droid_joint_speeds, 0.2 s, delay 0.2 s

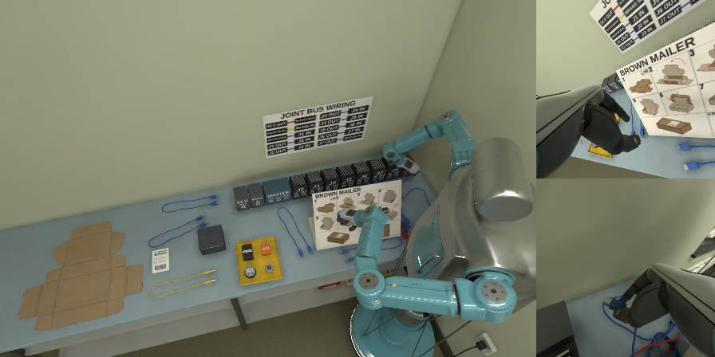R joints -20 78 -23 90 78 -91 -136, 82 -570 149, -22 -38 -90, -87 49 0, 3, tips 15 34 124, 16 59 126, 7 45 63. L joints 73 5 -96 100 36 -72 73, 385 -109 273, 0 0 -100, -85 52 0, 17, tips 15 -25 124, 15 -69 125, 7 -43 74. Torso joints 533. Base. Camera 476 658 1492, 18 -60 -78, -97 -23 -5

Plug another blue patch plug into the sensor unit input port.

[-0.16, -0.15, -0.41, 0.15, -1.08, 0.40, -0.26, 1.00, 0.000, 0.000, 0.000, 0.000, 0.000, 0.000, 0.000, 0.000, 0.000, 0.00, 0.00, 0.00, 0.00, 0.00, 0.00, 0.00, 0.83, 0.000, 0.000, 0.000, 0.000, 0.000, 0.000, 0.000, 0.000, 0.000, 0.000, 0.000, 0.000, 0.00]
